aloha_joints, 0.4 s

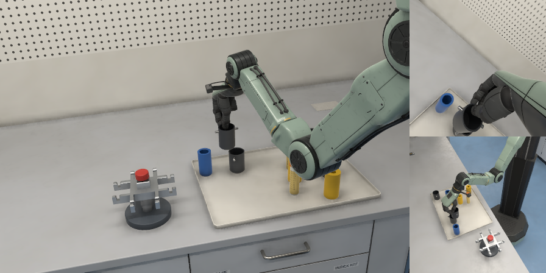R joints 22 31 90 -6 -86 9, 704 -258 1086, -1 1 -100, 84 -54 -2, 0, tips 20 49 148, 30 64 149, 8 63 149, -14 51 68. Torso joints 786. Base. Camera -63 707 1686, 59 -66 -46, -77 -63 -7
[0.386, 0.544, 1.577, -0.112, -1.499, 0.162, 0.00, 0.020, 0.049, 0.148, 0.030, 0.064, 0.149, 0.008, 0.063, 0.149, -0.014, 0.051, 0.068, 0.786, 0.000, 0.000, 0.000]

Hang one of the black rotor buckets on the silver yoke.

[0.203, 0.598, 1.505, -0.232, -1.527, 0.359, 0.00, 0.022, 0.070, 0.139, 0.028, 0.054, 0.145, 0.007, 0.053, 0.144, -0.014, 0.051, 0.067, 0.786, 0.000, 0.000, 0.000]
